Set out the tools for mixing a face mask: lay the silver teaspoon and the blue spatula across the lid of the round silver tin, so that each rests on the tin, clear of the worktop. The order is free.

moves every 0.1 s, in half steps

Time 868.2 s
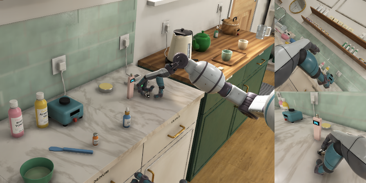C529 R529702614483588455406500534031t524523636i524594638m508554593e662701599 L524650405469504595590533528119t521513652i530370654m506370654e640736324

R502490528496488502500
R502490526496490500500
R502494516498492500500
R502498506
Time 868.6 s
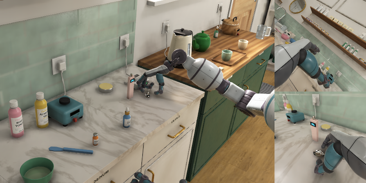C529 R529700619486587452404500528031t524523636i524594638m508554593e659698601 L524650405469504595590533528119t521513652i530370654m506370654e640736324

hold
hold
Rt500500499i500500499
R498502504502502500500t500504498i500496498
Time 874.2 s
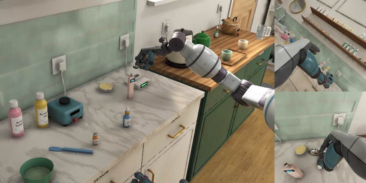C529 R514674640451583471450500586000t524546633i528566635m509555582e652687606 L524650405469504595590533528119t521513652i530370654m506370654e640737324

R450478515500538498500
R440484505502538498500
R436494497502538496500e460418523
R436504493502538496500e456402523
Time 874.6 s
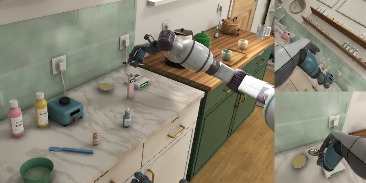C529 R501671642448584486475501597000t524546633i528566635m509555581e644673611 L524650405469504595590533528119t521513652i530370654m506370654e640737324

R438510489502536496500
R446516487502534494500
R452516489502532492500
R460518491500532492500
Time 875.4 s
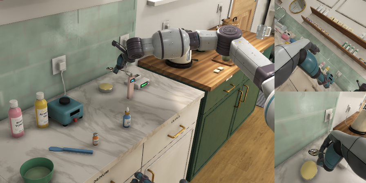C529 R481681637457590510524501597000t524546633i528566635m509555581e615618608 L524650405469504595590533528119t521513652i530370654m506370654e640737324

R462530485498532490500e391444444
R464532485500530492500e405474449
R468536488500524492500e415490453
R474538490500516494500e433496461
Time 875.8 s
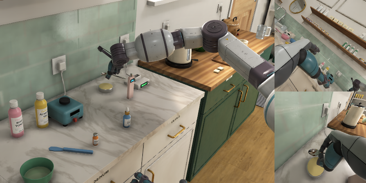C529 R474688634464592517543500590000t524546633i528566635m509555581e595610596 L524650405469504595590533528119t521513652i530370654m506370654e640736324

R484534494500510498500
R494526498
Ri500498499
R500502500t501502499i500499499m500500501
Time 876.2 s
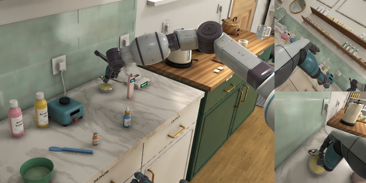C529 R472693634465592518545500589000t524546633i528566635m509555581e589611593 L524650405469504595590533528119t521513652i530370654m506370654e640736324

Rm500500502
Rm500500503
R498502498
R494510496
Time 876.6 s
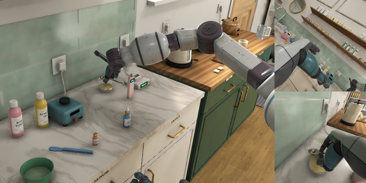C529 R472693633465592518545500589000t525546633i528567635m509555584e589611593 L524650405469504595590533528119t521513652i530370654m506370654e640736324

R492518494
R492524496
R494522498
R498518500
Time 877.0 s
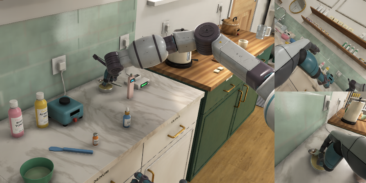C529 R471698633465592518545500589000t525546633i528567635m509555584e586612591 L524650405469504595590533528119t521513652i530370654m506370654e640736324

R500510500
R502504500
hold
R500502500
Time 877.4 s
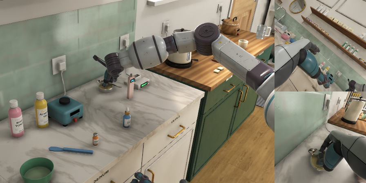C529 R471699633465592518545500589000t525546632i528567635m509555584e586613591 L524650405469504595590533528119t521513652i530370654m506370654e640736324

hold
Rt500501500
Rt500500501i500499500
Rt500499500i500501500
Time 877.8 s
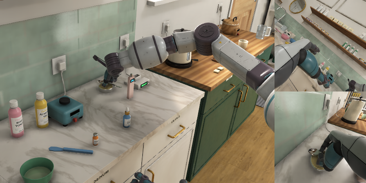C529 R471699633465592518545500589000t525546633i527567636m509555584e586613591 L524650405469504595590533528119t521513652i530370654m506370654e640736324

hold
Rt500498500i500501500
Rt500498500i500502500
Rt500494501i499505500
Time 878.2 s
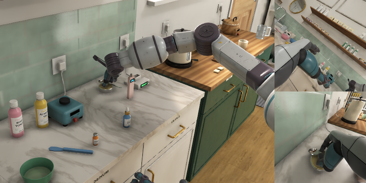C529 R471699633465592518545500589000t525545632i527569635m509555584e586613591 L524650405469504595590533528119t521513652i530370654m506370654e640736324

Rt500492501i499509499m500500504
Rt499491501i499510499m500499506
Rt498493501i499505500m500500506
R500498500t498495501i500500501m500500504
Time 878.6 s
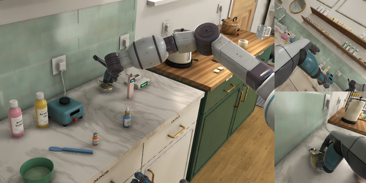C529 R471698633465592518545500589009t525537633i526578635m509554590e586613591 L524650405469504595590533528119t521513652i530370654m506370654e640736324

R500490500m500500503
R500476500t499498501
R498462498t500502500
R498452490500498500500t501505500
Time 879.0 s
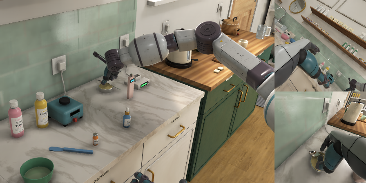C529 R471694633465592518545500589010t523535634i527577636m509554593e587611592 L524650405469504595590533528119t521513652i530370654m506370654e640736324

R496448476502498504500
R495450460502498506500
R491460444502496504500t500502500
R489472438500496500500
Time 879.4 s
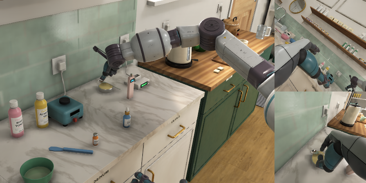C529 R469683623462591518543500590005t524540633i527577636m509554593e589607592 L524650405469504595590533528119t521513652i530370654m506370654e640736324

R489486442498496496500
R491494458496498494500
R494498478
hold
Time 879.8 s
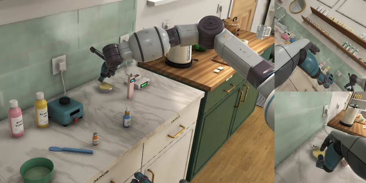C529 R468682615464592516542500591005t524540633i527577636m509554593e587604589 L524650405469504595590533528119t521513652i530370654m506370654e640736324

hold
hold
Ri500501501
Rt500494507i497509510
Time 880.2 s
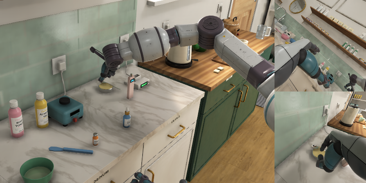C529 R468682615464592516542500591005t524540633i527577636m509554593e587604589 L524650405469504595590533528119t521513652i530370654m506370654e640736324

Rt500478518i496528519
Rt500458520i496540517
Rt498457512i498541506
Rt499468502i500523500
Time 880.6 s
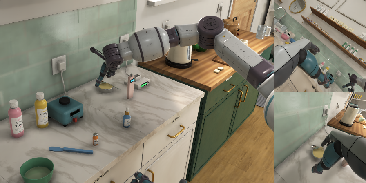C529 R468682615464592516542500591071t523497654i522622654m509554593e587604589 L524650405469504595590533528119t521513652i530370654m506370654e640736324

Rt498485497i500513497
Rt499493498
hold
Rt499504501i500496502
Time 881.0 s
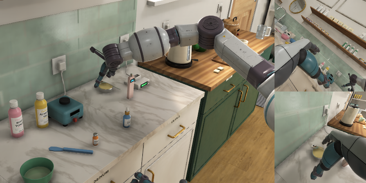C529 R468682615464592516542500591085t522486652i522630652m509554593e587604589 L524650405469504595590533528119t521513652i530370654m506370654e640736324

R498494490500498502500t499509501i499489502
R496486476502498504500t499512501i499486502
R495480456502498506500t500512500i500486501
R493480438504496508500t500511500i500489500
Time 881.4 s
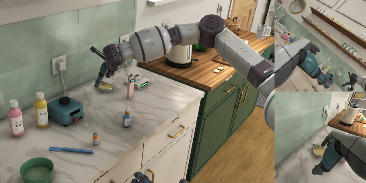C529 R467679609461591516540501591063t522501653i521613655m509554593e587603589 L524650405469504595590533528119t521513652i530370654m506370654e640736324

R487484420504494508500t500511500i500489500
R485490406502494508500t500511500i500489500
R483496398500492508500t500511500i500489500
R484500394500492508500t500511500i500489500
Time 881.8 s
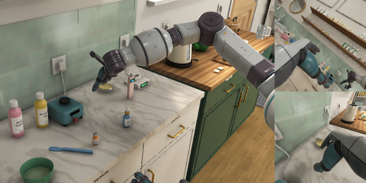C529 R464677589454587516536502593043t521513653i521600655m509554593e585599586 L524650405469504595590533528119t521513652i530370654m506370654e640736324

R484502394500492508500t500510500i501489500
R484504394500492506500t500509500i501489500
R484504394500490506500t500509500i501489500
R484504394500490506500t500509500i501489500
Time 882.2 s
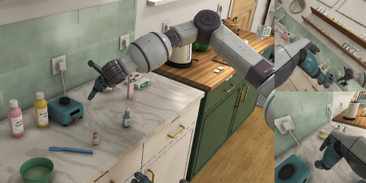C529 R461677566449585514530503595025t521525653i522587655m509554593e578595578 L524650405469504595590533528119t521513652i530370654m506370654e640736324

R484506394500492508500t500510500i501495500
R484506394500492508500t500502500i500499500
R482506394500490506500t500502499i500495499m500500499e462512467
R484510394498490506500t500501500i500498500m499500500e460542481
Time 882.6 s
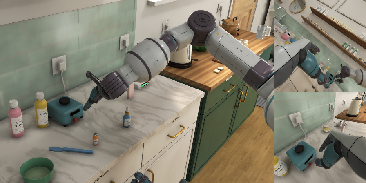C529 R457678543444582511524503597017t521530653i523581655m509554592e570594570 L524650405469504595590533528119t521513652i530370654m506370654e640736324

R481512396498492502500t500504500e456548477
R479514396498492494500m500500501e451542463
R478516394496490486500t500501500i500499500e449536453
R479518396496490484500t500504499i500495499m500500498e449536449
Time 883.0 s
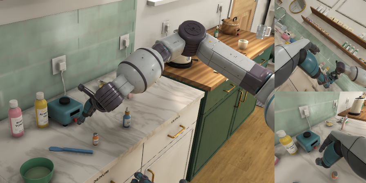C529 R453682520448585506518504598013t522533653i523580655m509554593e560603562 L524650405469504595590533528119t521513652i530370654m506370654e640737324

R479520402496492484500t500502500i499500500m500501500e451530443
R481524410496492484500i500501500
R485526422498494488500m500500501
R489528436498496494500e469536462
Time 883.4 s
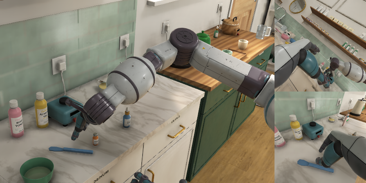C529 R451687502457590503514504599012t522535653i523580655m508555593e550608549 L524650405469504595590533528119t521513652i530370654m506370654e640736324

R493526458498496498500i500501500e478546484
R496530484
R498520494
hold
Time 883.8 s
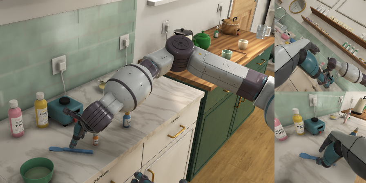C529 R450692497458591501513504599012t522535653i523581655m508554593e547614546 L524650405469504595590533528119t521513652i530370654m506370654e640736324

hold
hold
hold
hold
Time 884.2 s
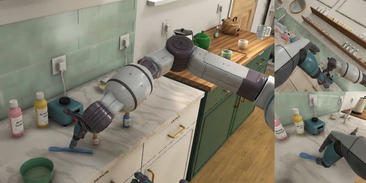C529 R450692497458591501513504599012t522535653i523581655m508554593e547615546 L524650405469504595590533528119t521513652i530370654m506370654e640736324

R498512498
R498526496500502500500
R498534498
R498532500
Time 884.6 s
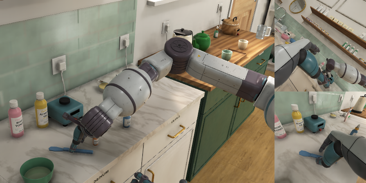C529 R450697497458591502513504599012t522535653i523581655m508554593e546617545 L524650405469504595590533528119t521513652i530370654m506370654e640736324

R500526500
R502518500
R502512500
R500512500
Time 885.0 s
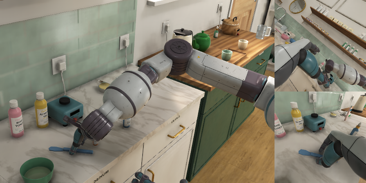C529 R450699497457590502513504599012t522535653i524581655m508554593e546618545 L525650405469504595590533528119t521513652i530370654m506370654e640736324

hold
Ri499501500
Rt499502500i499500500
Rt500505500i500497500
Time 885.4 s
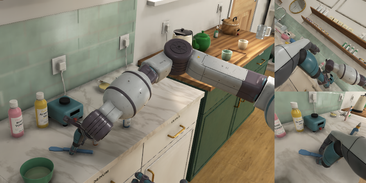C529 R450699497457590502513504599012t522535653i524581655m508554593e546618545 L524650405469504595590533528119t521513652i530370654m506370654e640736324

hold
Rt500505500i500496500
Rt499505500i500496500
Rt499505500i500495500
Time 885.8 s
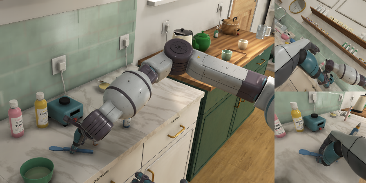C529 R450699497457590502513504599006t522540654i524579655m508554593e546618545 L525650405469504595590533528119t521513652i530370654m506370654e640736324

Rt499505500i500495500
Rt499505500i500494500
Rt499505500i500493500
Rt500505499i501492499
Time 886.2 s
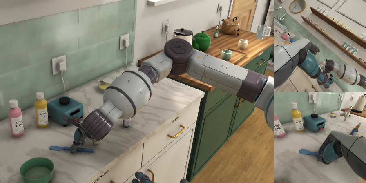C529 R450699497457590503514504599000t521545654i524577656m508554593e546618545 L525650405469504595590533528119t521513652i530370654m506370654e640736324

Rt500502499i500494498
Rt501505498i501491497m500500497
Ri501492497m500499496
Rt501506498i501492498
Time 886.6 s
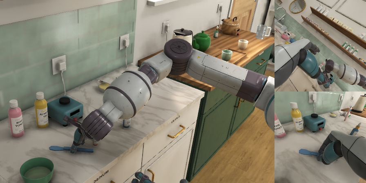C529 R450699497457590502514504599000t522546653i524575655m508554590e546618545 L525650405469504595590533528119t521513652i530370654m506370654e640736324

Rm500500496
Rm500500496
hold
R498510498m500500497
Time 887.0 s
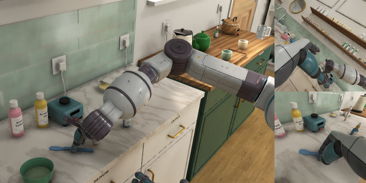C529 R450699497457590502514504599000t522545653i524575656m508554586e546618545 L525650405469504595590533528119t521513652i530370654m506370654e640736324

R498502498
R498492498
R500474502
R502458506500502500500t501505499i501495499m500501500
